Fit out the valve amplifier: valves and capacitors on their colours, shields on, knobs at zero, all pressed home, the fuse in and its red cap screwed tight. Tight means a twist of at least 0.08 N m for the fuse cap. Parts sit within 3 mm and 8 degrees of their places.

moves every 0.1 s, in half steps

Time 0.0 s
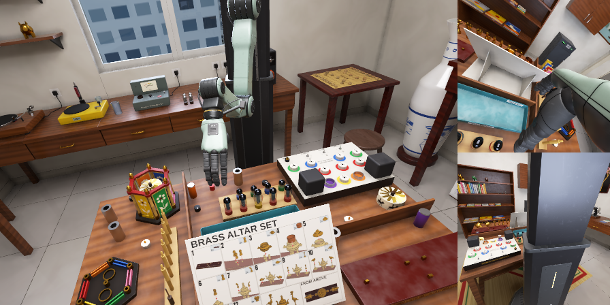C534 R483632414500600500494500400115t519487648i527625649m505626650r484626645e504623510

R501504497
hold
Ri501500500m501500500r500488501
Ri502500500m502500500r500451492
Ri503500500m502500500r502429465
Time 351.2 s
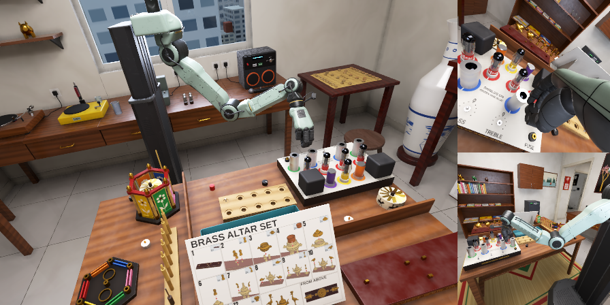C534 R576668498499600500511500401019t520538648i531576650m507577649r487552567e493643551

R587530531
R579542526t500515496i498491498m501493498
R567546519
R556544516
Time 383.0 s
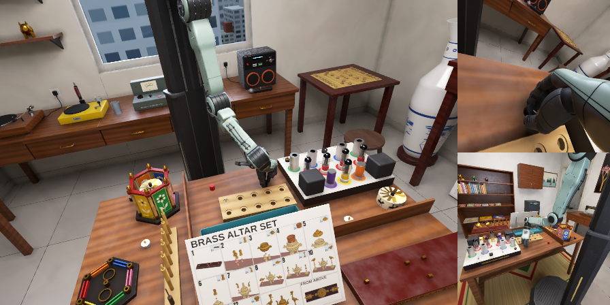C534 R524705474500600500542500591023t519533649i531574650m508574650r487549580e478619514

Rt501516496i499496498m499492497r500500496
Rt501515496
Rm499492497r500500496
R504496498i499495499r500500497
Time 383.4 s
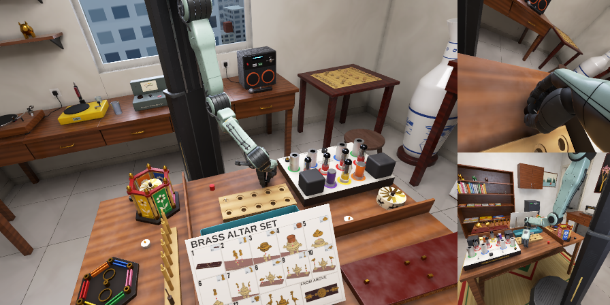C534 R524705474500600500542500591020t520536648i530575650m508573650r487549576e478620514

R504482498r500500497
R513460502501502502500r500500497
R530438509501506502500
R544426515500510500500i499494498r500501497
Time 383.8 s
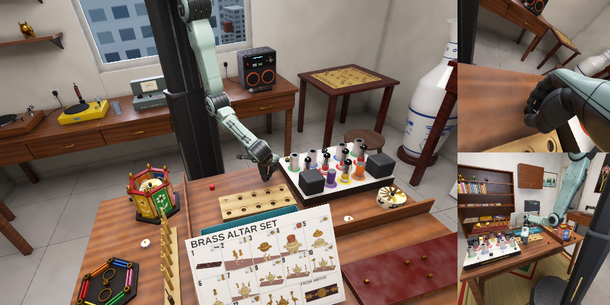C534 R527695475500600500544500590020t520536648i530575650m508573650r487549572e477620516

R556422520500512500500t501515496i499493498m500492497r500501497
R562422524502514499500t501517495i499492497m500491496r500501497
R564422523502514499500t501518495r500501498
R568428525502516499500r500501498
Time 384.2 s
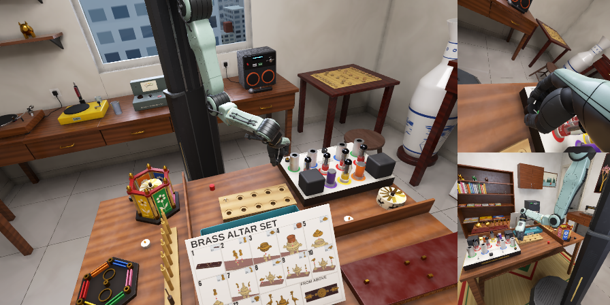C534 R539677480500600499553501585019t520536648i530575649m508573650r487550569e478620519

R575440526502516499500r500502499
R584460530502518499500
R595482534502520499500
R600498535502522499500
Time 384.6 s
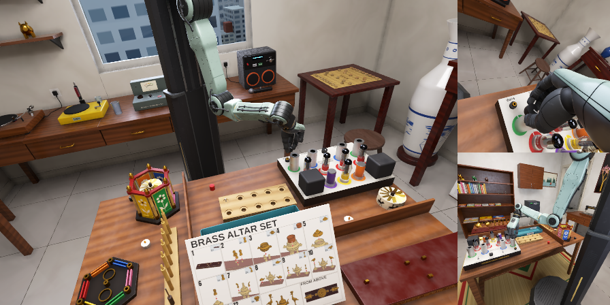C534 R557667488499600499564501577019t520536649i530574649m508573650r487552568e483620519

R601506537501522497500
R601510537501522497500
R601512537501524497500
R601518537501524497500
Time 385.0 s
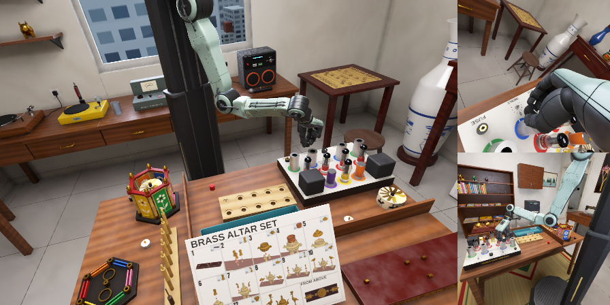C534 R579668496499600500576501565019t520536649i530574649m508573650r487552568e490618519

R598524536501522497500
R598528536500522496500
R597532534498522496500
R598532536499522498500
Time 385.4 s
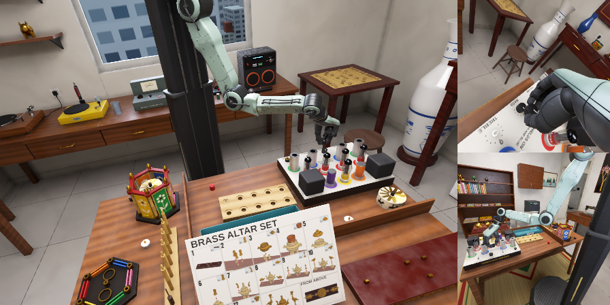C534 R601673505499600500586501551019t520536649i530574649m508573650r487552568e501615519

R598532536501522497500
R594534532500520496500
R584538530498518496500
R562538524499514498500
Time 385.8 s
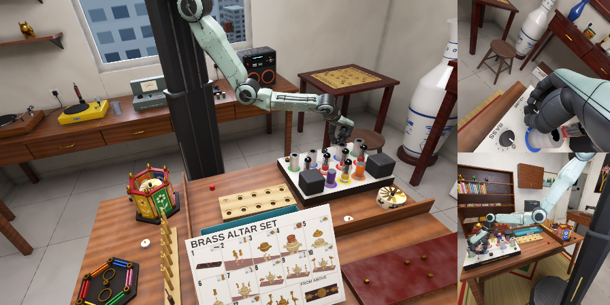C534 R621680513499600500593501538019t520536649i530574649m508573650r487552568e515609520

R536532513499508498500
R517524502
hold
Rt501515496i499494499m500493498
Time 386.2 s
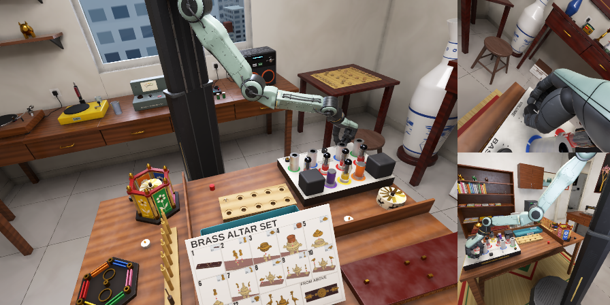C534 R625684514499600499594501534019t520536649i530574649m508573650r487552568e520606520

Rt500513497i500495499m500494498
hold
hold
hold
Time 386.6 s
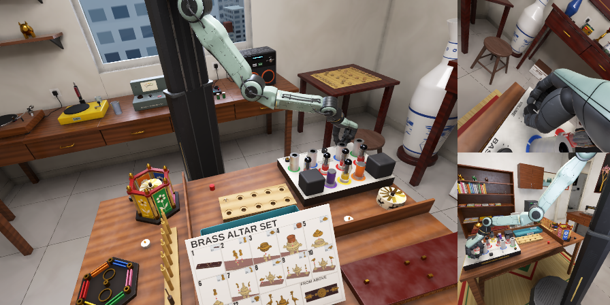C534 R625684514500600499594500534020t520536649i531575650m508573650r487552568e520606520

R504506498
hold
hold
hold
R503506494500502500500
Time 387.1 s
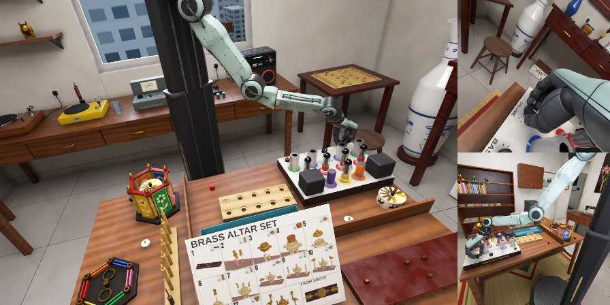C534 R625685514500600499594500534020t520536649i531575650m508573650r487552568e520606520

R503510494500504500500
R503514494
R503516496
R504518498
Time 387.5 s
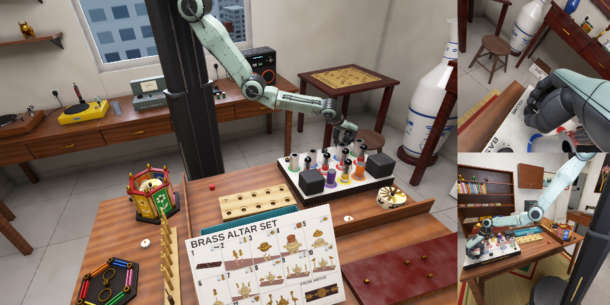C534 R626687514500600499594500533020t520536649i531575650m508573650r487552568e520606520

R502518499
R504512498
Rt502513496
hold
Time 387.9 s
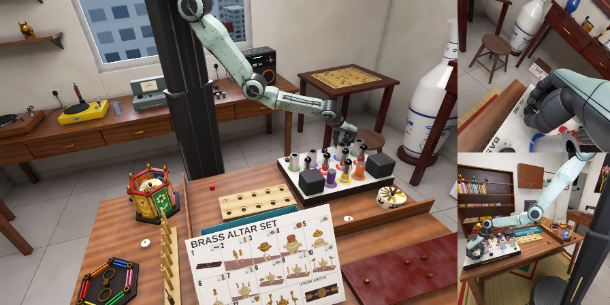C534 R626688514500600499594500533020t520535649i531575650m509573650r487552568e521605519

Rt502514496i498494498
Rt501513497
R504510498
R504516498i499495499
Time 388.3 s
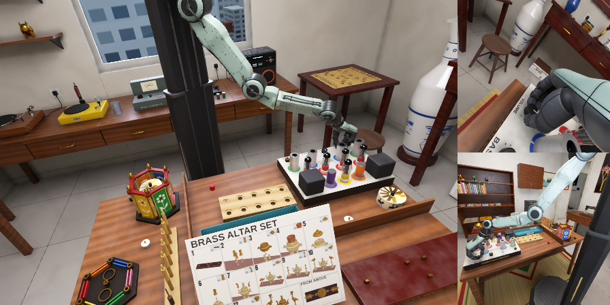C534 R626689514500600499594500533020t520535649i530574649m508573650r487552568e521605519

R504514498
Rt501515496
Rt501516495i499494498m499493497
Rt502518495i499493498m499492497
Rt501514496i499494498m500494498
Rt500505499i500498499m500498499
R502508499t500499500i500501500m500501500
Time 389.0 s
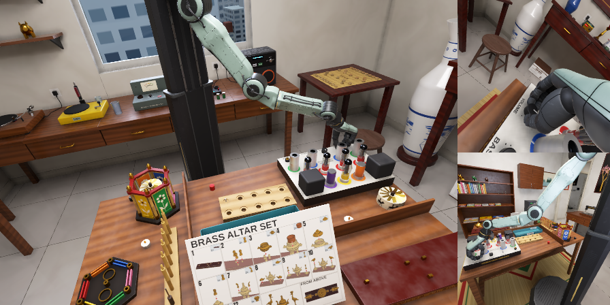C534 R626689514500600499594500533020t520535649i530575649m508573650r487552568e522605519

R502506499m500501500
Rt500499500i500501500m500501500
R502504499t500499500i500501500m500501500
R502500499t500497500i500504500m500503500
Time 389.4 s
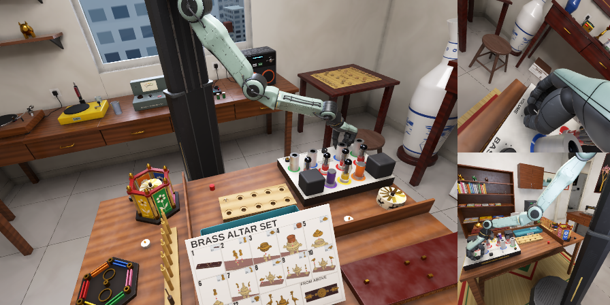C534 R626689514500600499594500533024t520533649i530576650m508574650r487552568e522605519

R503490496t500493500i500507501m500510500r500499503
R503480496502498499500t500492500i500509500m500512499r500499506
R501474497502488499500t500495500m500509499r500499506
R499476498500480500500t500499500r500499506
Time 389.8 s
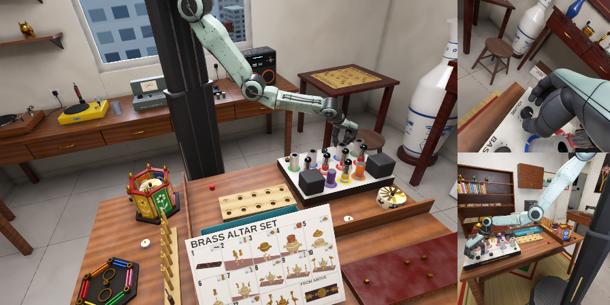C534 R625684514501600500592499539041t520526649i530585650m508586649r487551574e520606519

R500488500500474500500r500498505
R500500500501470502500r500498505
R501504497501474502500
R503506496501484502500m500499500
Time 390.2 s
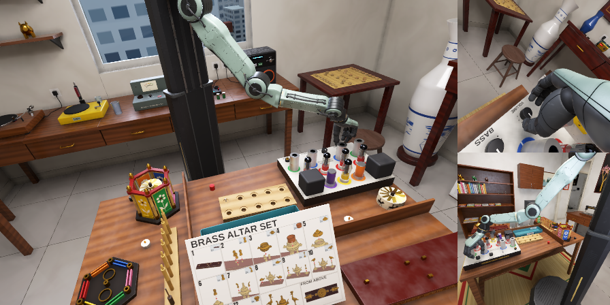C534 R625682514500600500583500556041t520526649i530586650m508586649r487548579e524603516

Rr500500501
R502504499500498500500
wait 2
Rt500502500
Rt500505500i500496500m500496500
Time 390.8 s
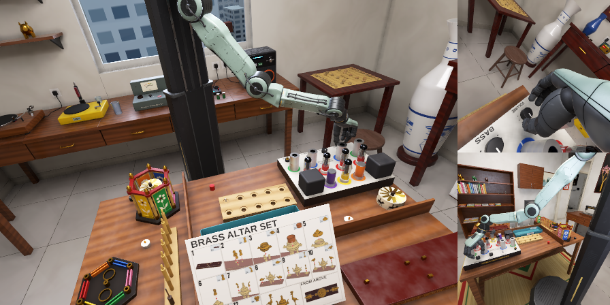C534 R625683514500600500582500557040t520526649i530586650m508585649r487549580e525602516

R503504496t500505500
Rt500505500m500496500
Rt500504500i500496500m500496500
Rt500504500m500496500
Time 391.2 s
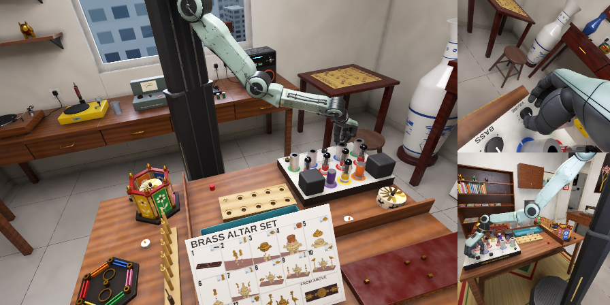C534 R625682514500600500582500557030t520532649i530581650m508581649r487549580e525602516

Rt500504500i500496500m500496500
Rt500504500i500496500m500496500
Rt499504500i500496500m500496500
Rt499504500i500496500m500496500
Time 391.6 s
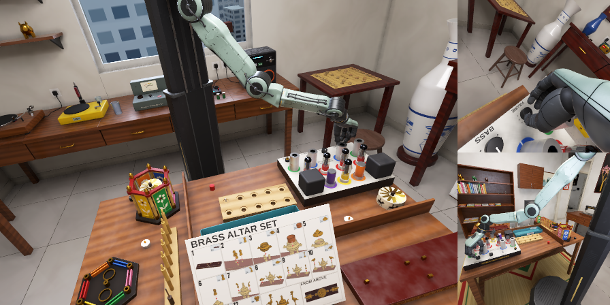C534 R625682514500600500582500557020t520537649i530576650m508576649r487549580e525602516

Rt500504500i500496500m500496500
Rt500504500i500496500m500496500
Rt500505500i500496500m500496500
Rt500504500i500496500m500496500
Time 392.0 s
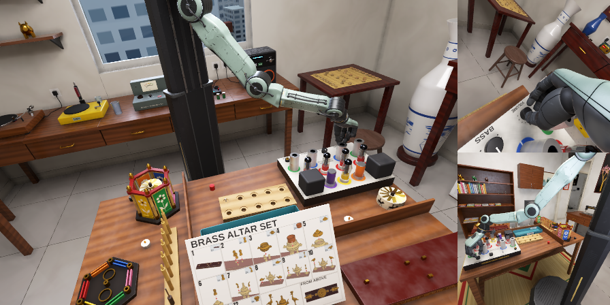C534 R625682514500600500582500557010t520542649i530572650m508571649r487549580e525602516

Rt500503500i500496500m500497500
Rt500504499i500499500
Rt501512496i499495498m500495498r500500497
Rt500500499i501500500m500501500r499500500
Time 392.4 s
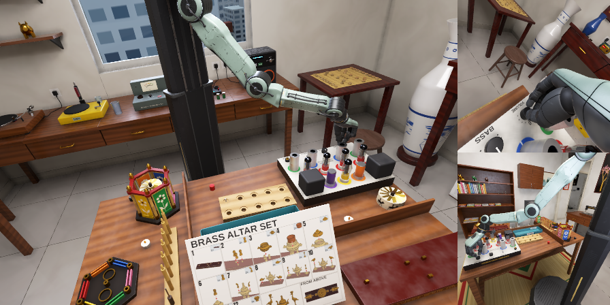C534 R625682514500600500582500557001t520548648i530568649m508567649r487549579e525602516

R504506498t500505498i500497499m500498499r500500499
R504516498t501508497i499495498m500496498r500501497
R504526498t502515495i498492498m499492497r500500496
R504528498t502513495i499494498
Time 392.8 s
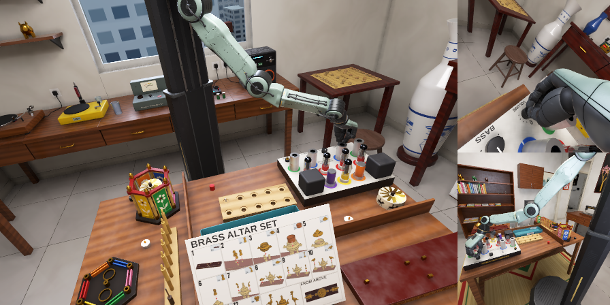C534 R625685514500600500582500557000t520553646i530565648m508564648r486549576e527601515

R504526498t501505498i500497499m500498499r500500497
R500536496t500492503i501504502m501504502r500500505
R500548496t499490503
R501554497t499491503i501506502
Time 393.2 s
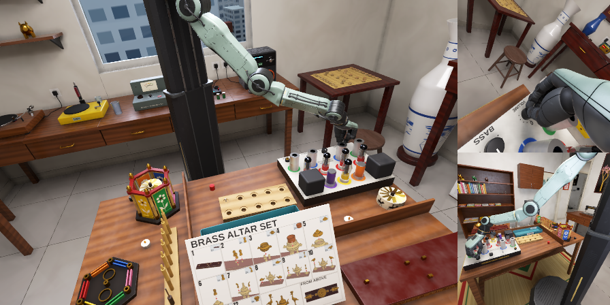C534 R625685514501600500582499557000t521552646i530563648m508565649r486549578e529598515

R498562496t499497501i500504501m500499500r501500500
R496564497t500502500i500502501m500498500r500500496
R496562497t500506499i499499500m499496499
R496548497t500511497i499497499m499494498r500500496
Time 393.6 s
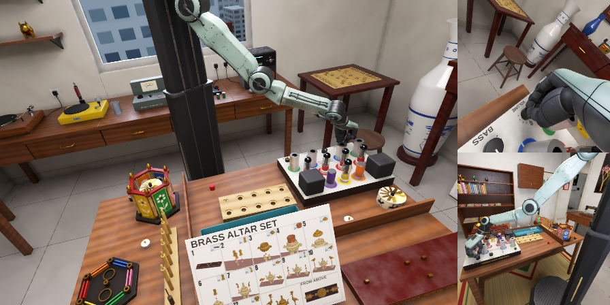C534 R626685514501600500582499557000t521551646i530563648m508564648r487549576e531597514

R495530498t500510497r500500497
R496512497t500507498i500498500m500498499r500500497
R497498499t500503499i500498500m500500499r500500497
R497494499t500501500i500499500m500501500r500501497
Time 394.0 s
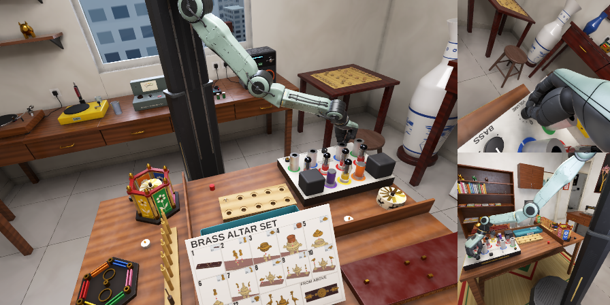C534 R625685514500600500582500557000t520553646i530565649m508563648r487549573e527601515

Rt499492503i500502501m501505502r500500507
Rt499492502r500499507
Rr500500507
Rm500501500r500500502
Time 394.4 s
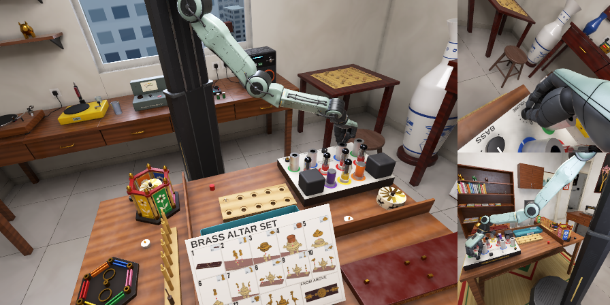C534 R625684514500600500582500557002t519546648i530567650m509567650r487548579e526601516

Rr500500501
hold
R501500497t500497500i500503500m500503500
R504488498t500494500i500506500m500506500
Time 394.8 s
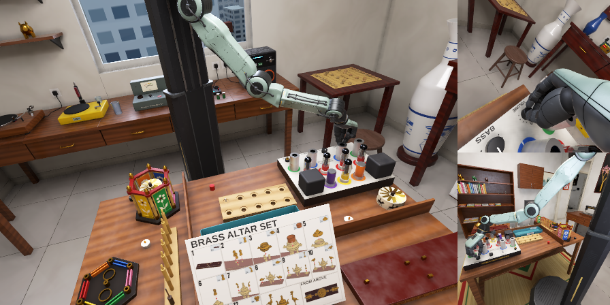C534 R625684514500600500582500557004t519545648i530567650m508568650r487548580e526602516

R504472498t500491500i500509500m500509500
R504460498t500489500i500511500m500510500
R501460497t500488500i500512500m500511500
R501478497t500490500i500510500m500510500
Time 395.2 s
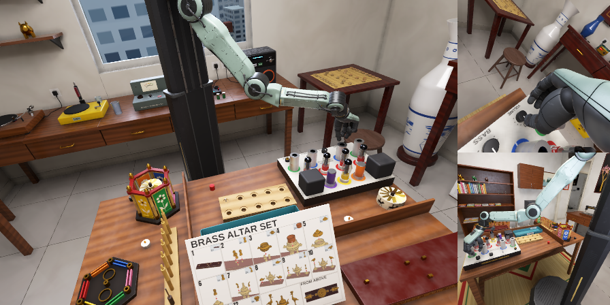C534 R625675514500600500582500557028t519533648i530579650m508579649r487548580e523604517

hold
hold
hold
R496496488500502500500
